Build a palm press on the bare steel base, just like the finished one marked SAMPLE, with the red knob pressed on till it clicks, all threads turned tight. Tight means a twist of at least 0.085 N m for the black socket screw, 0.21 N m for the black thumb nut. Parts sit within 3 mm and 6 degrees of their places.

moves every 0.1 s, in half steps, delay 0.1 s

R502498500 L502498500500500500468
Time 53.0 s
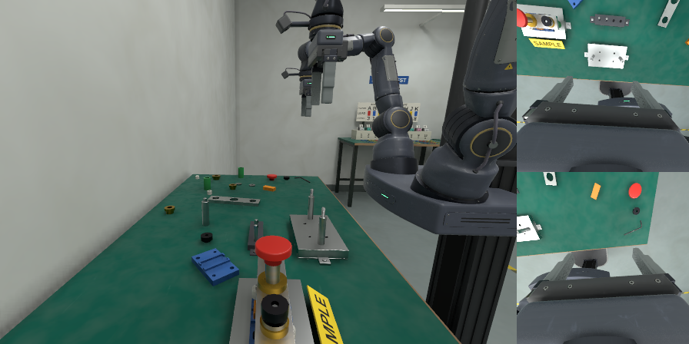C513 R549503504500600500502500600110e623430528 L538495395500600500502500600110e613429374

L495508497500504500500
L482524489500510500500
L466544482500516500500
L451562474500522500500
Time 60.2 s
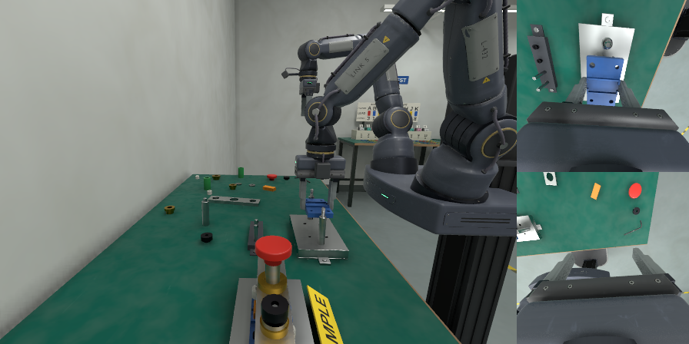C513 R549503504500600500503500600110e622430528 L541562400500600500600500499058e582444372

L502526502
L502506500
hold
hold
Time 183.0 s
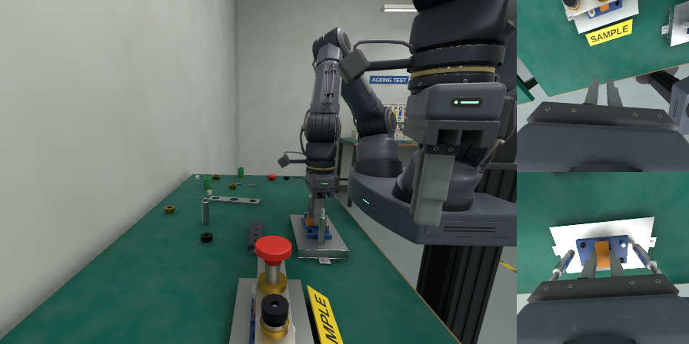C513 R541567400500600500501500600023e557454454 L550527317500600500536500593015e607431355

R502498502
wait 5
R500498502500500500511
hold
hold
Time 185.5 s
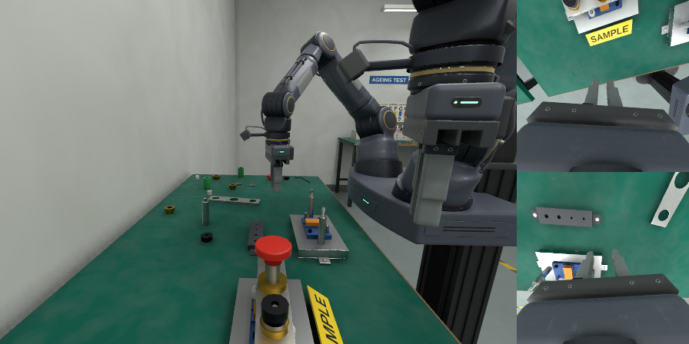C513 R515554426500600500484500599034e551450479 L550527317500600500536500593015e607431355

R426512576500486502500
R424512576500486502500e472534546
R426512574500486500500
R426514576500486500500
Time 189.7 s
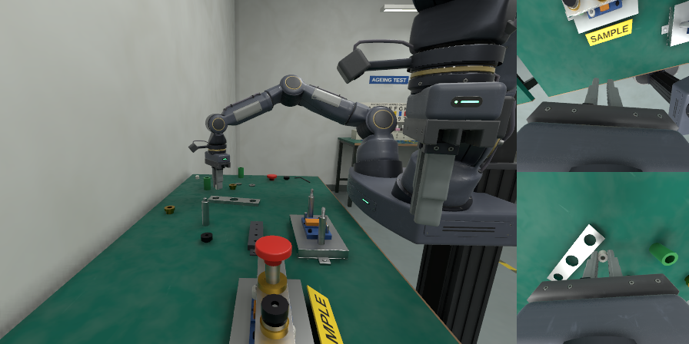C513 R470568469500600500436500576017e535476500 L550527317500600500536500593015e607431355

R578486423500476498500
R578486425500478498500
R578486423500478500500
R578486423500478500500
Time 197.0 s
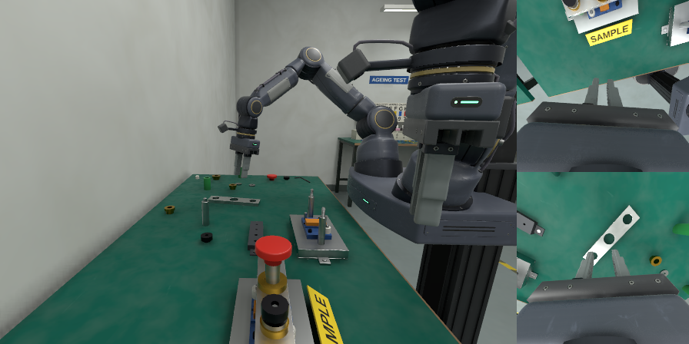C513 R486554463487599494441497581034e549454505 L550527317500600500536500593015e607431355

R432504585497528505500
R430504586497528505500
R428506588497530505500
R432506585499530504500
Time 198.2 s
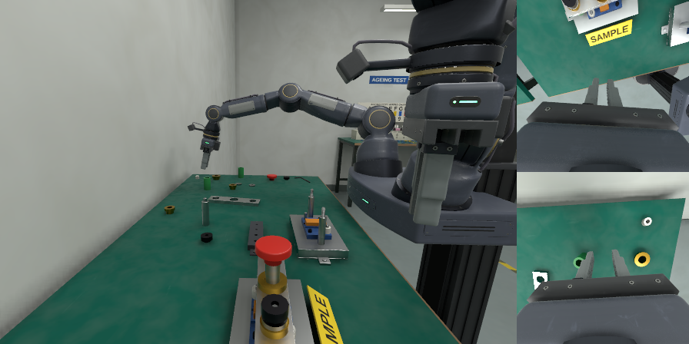C513 R444559515477597499498500600034e535484514 L549527317500600500536500593015e607431355

R497506507500502502500
hold
hold
hold
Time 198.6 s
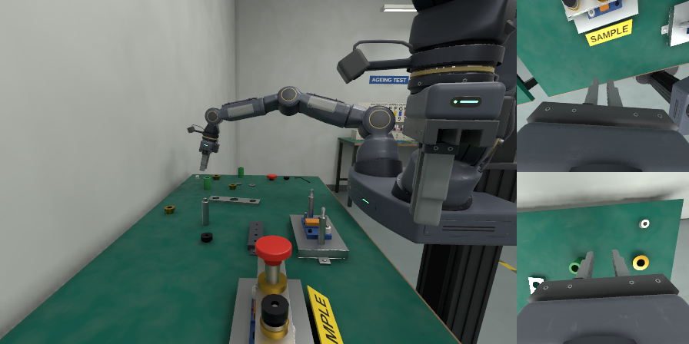C513 R443561516476597500499500600034e534488514 L550527317500600500536500593015e607431355

B504493500
B512480500
B520467501
B525458501
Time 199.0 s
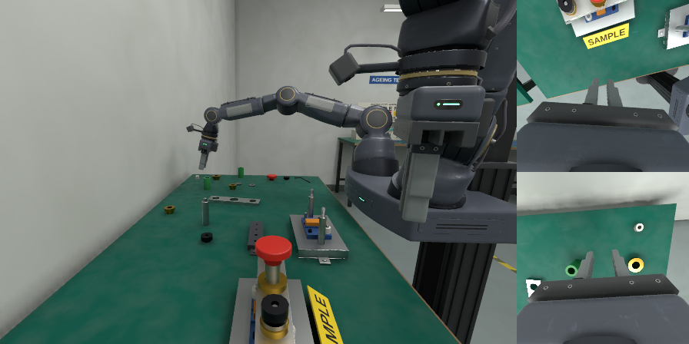C513 R438561523475597500499500600034e529488521 L545527324500600500536500593015e603431363

B525456500
B524459500
B517471500
B510484500
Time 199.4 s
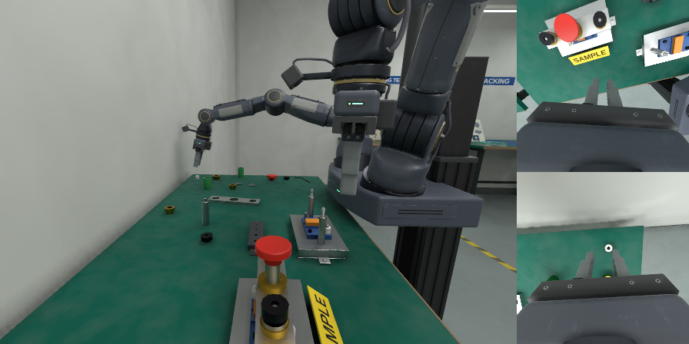C513 R428561541476597499499500600034e520488538 L535526342500600499536500593015e594431379

hold
hold
hold
hold
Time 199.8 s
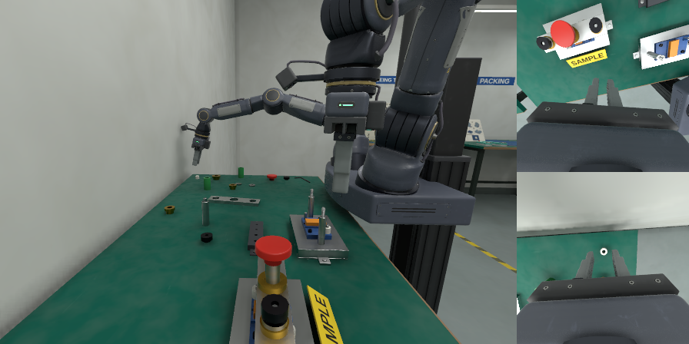C513 R428561541476597500499500600034e519487539 L535527342500600500536500593015e593431380

hold
hold
hold
R502516500
R504536499
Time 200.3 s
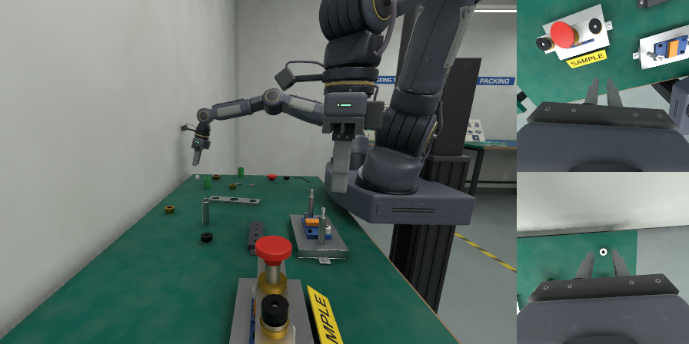C513 R428561541476597500499500600034e519488539 L535527342500600500536500593015e593431380

R504554501
R504560501
R502552500
R502536500
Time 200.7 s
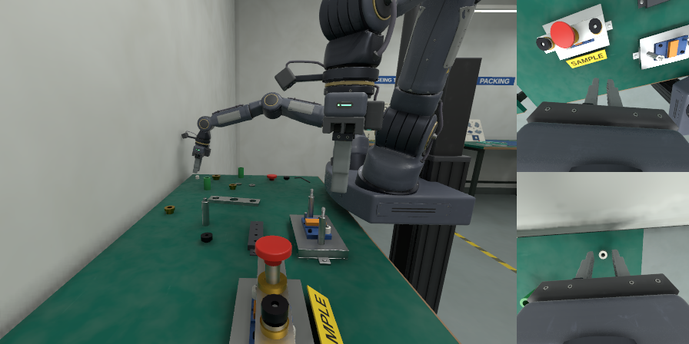C513 R428573541476597500499500600034e518494539 L535527342500600500536500593015e593431380

R502518500
hold
hold
hold
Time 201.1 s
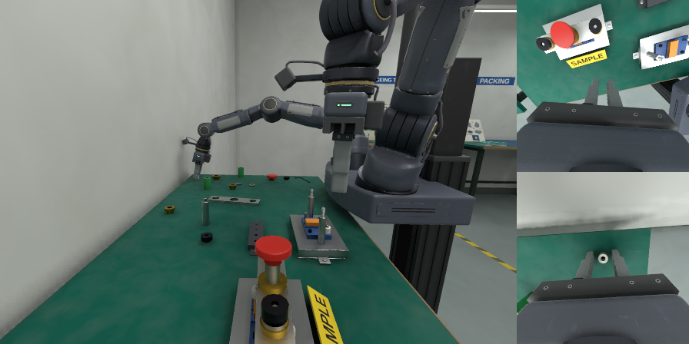C513 R428577541476597500499500600034e517496539 L535527342500600500536500593015e593431380

R502498500500500500466
hold
hold
hold
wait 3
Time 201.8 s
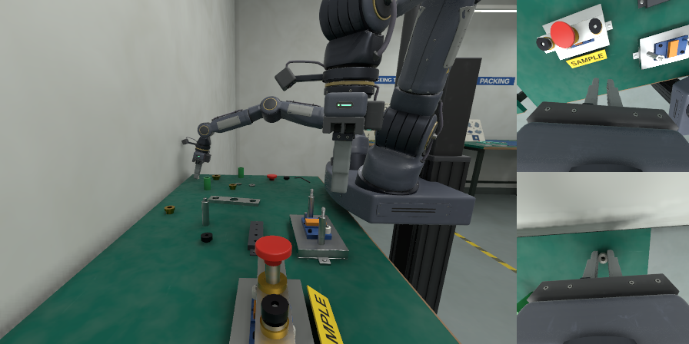C513 R428577541476597500499500600016e517496539 L535527342500600500536500593015e593431380

hold
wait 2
R506474497
R513454492500504500500
R537448469500510500500
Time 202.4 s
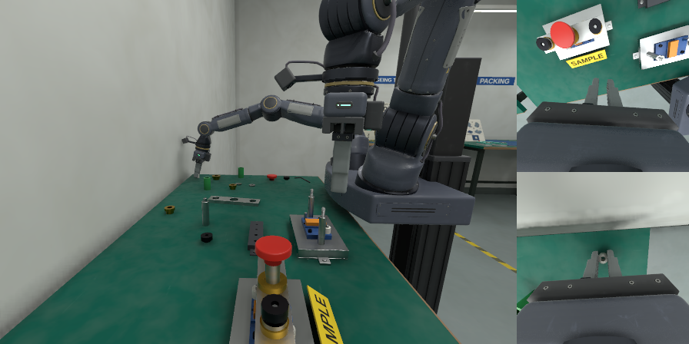C513 R428573541476597500499500600016e518495539 L535527342500600500536500593015e593431380

R562460446500516500500
R580468433500522500500
R585476430500524498500
R587480430500522498500
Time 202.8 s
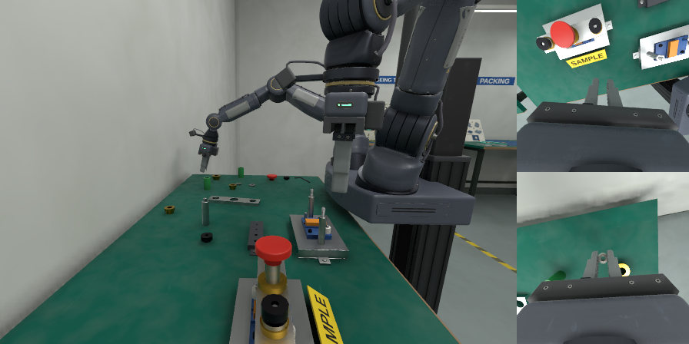C513 R441566529475597503513500599016e524474538 L535527342500600500536500593015e593431380

R585480430500522498500
R585478428500524498500
R585478428500524500500e535442455
R585478428500524500500e537448455
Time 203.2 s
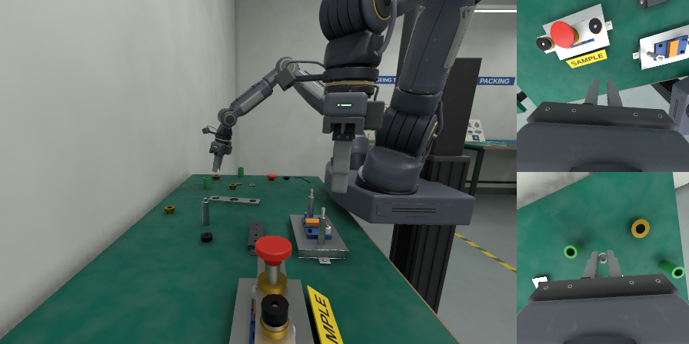C513 R459561513476597507529500596016e531458529 L535527342500600500536500593015e593431380

R585478430498524498500e536452449
R583478428500524498500e537456445
R585478428500524500500
R585480428500524500500
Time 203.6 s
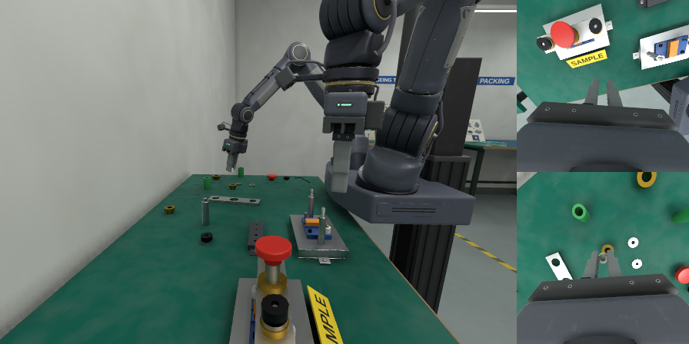C513 R476557498478597511546500589016e539447518 L535527342500600500536500593015e593431380

R587478428500524498500
R583478430500524498500
R583478430500522500500
R583480432500522500500
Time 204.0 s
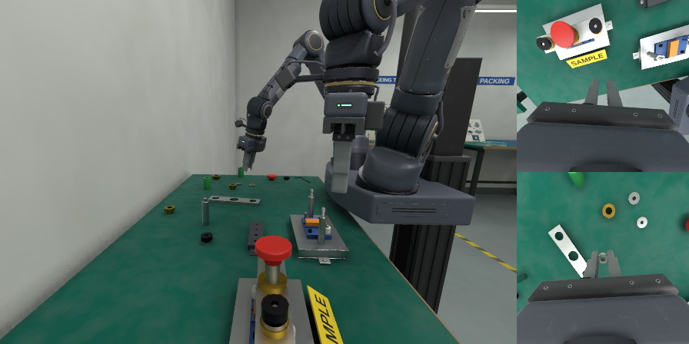C513 R494552482480597515561500580016e549439507 L535527342500600500536500593015e593431380

R587480428500524498500
R587478428500524498500
R585478430498524500500
R583478430498524500500
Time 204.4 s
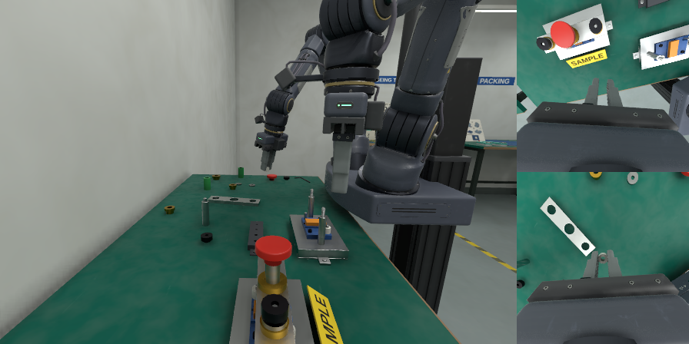C513 R512548466483597518573500568016e558435497 L535527342500600500536500593015e593431380

R585478430500524500500
R583480430500522498500
R580482433500520498500e531500466
R560498451500516500500e517504469
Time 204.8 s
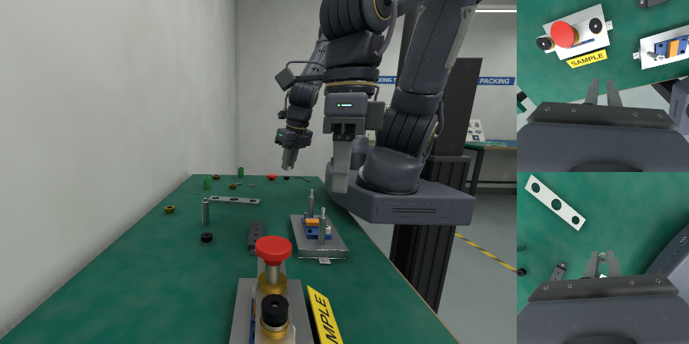C513 R530544451487597520584500554016e568433489 L535527342500600500536500593015e593431380

R536514473500510500500e507508472
R516514487
R506504497
hold
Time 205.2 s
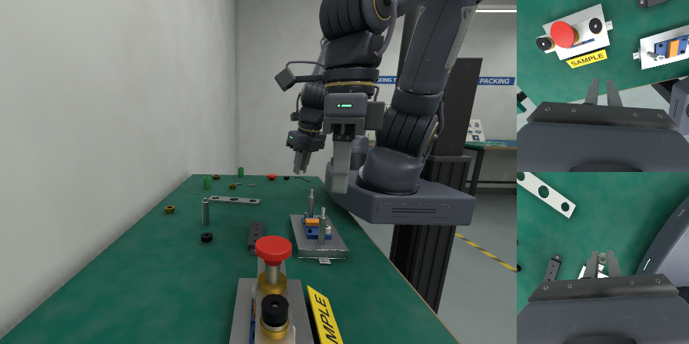C513 R536545445488597522587500549016e570434483 L535527342500600500536500593015e593431380

hold
hold
hold
B500504500
B500516500
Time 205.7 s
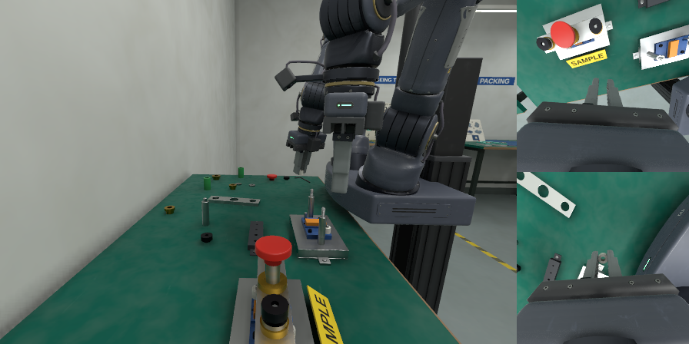C513 R536545445488597521587500549016e570434482 L535527342500600500536500593015e593431380

B501531500
B501545500
B501553500
B500555500
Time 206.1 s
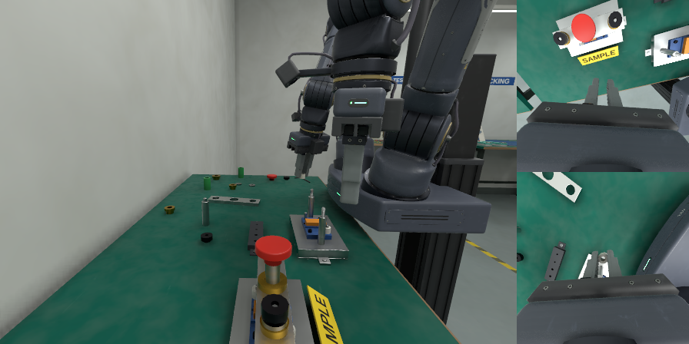C513 R536545431488597521587500549016e570434471 L535527328500600500536500593015e592431368

B500549500
B501539500
B501523500
hold
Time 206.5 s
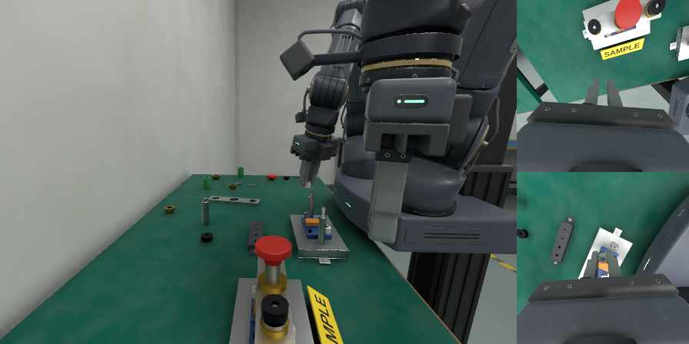C513 R535545410488597522587500549016e569434449 L534527307500600500536500593015e592431346

hold
hold
hold
hold
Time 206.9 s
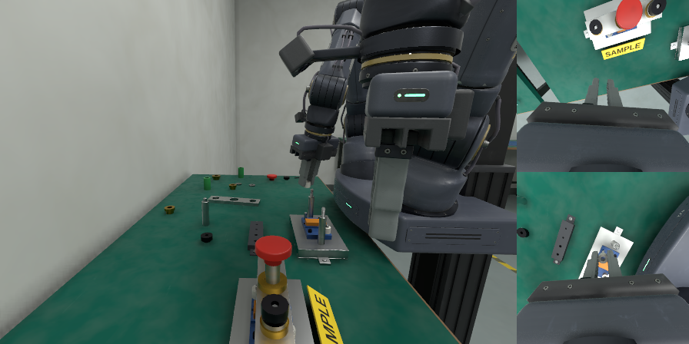C513 R535545411488597521587500549016e569434449 L534527308500600500536500593015e592431346

hold
hold
R502514502
R502532500
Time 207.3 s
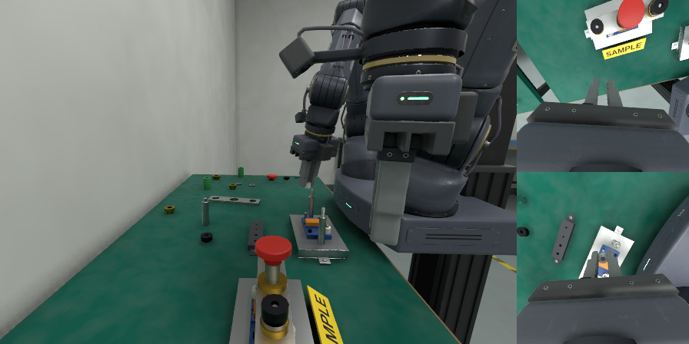C513 R535545410488597521587500549016e569434448 L534527307500600500536500593015e592431345

R502552500
R502560502
R502554502
R502538502
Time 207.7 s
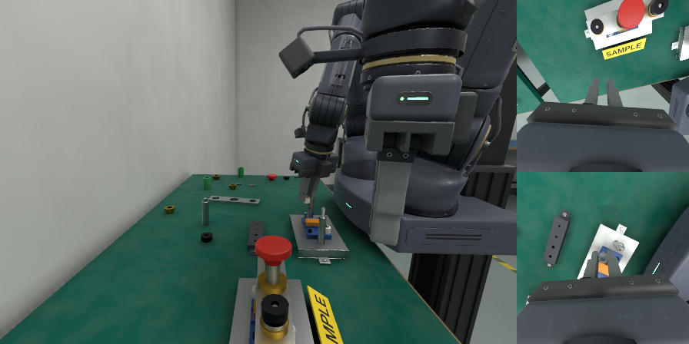C513 R536558410488597522587500549016e566440440 L534527307500600500536500593015e592431346

R502520502
hold
hold
R500500502
R500504502
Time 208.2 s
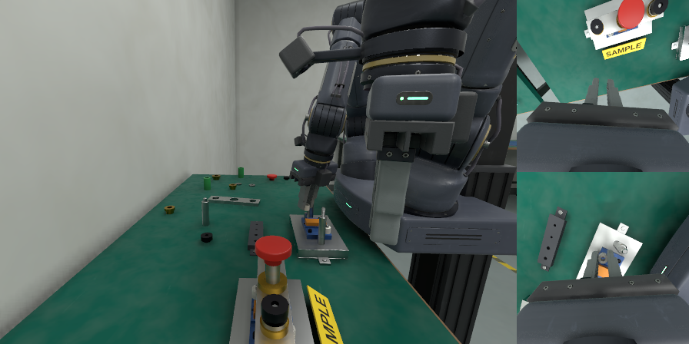C513 R536561410488597521587500549016e565441439 L534527307500600500536500593015e592431346

R500508502
R502510502
R502510502
R502510502
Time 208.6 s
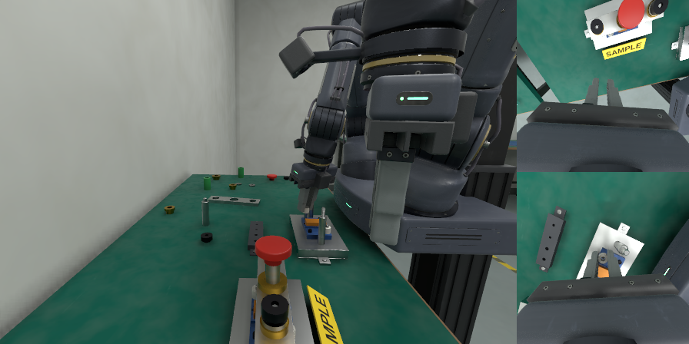C513 R536563410488597521587500549016e565442438 L534527307500600500536500593015e592431346

R502510502
R502510502
R500510502
R500510502
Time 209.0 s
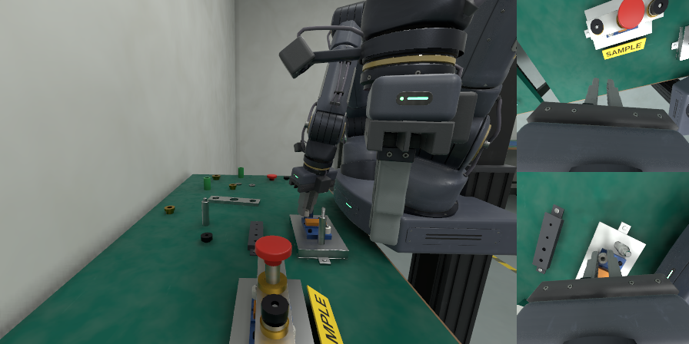C513 R536565410488597521587500549016e564443436 L534527307500600500536500593015e592431346

R502510502
R502510502
R502510502
hold
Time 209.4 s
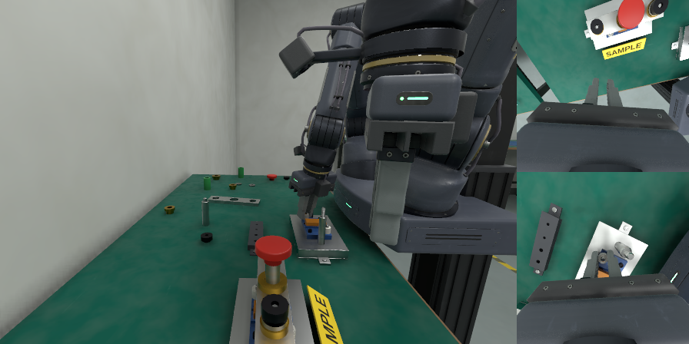C513 R536568410488597521587500549016e564444434 L534527307500600500536500593015e592431346

R502498502
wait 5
R500500502500500500510
R500500500
hold
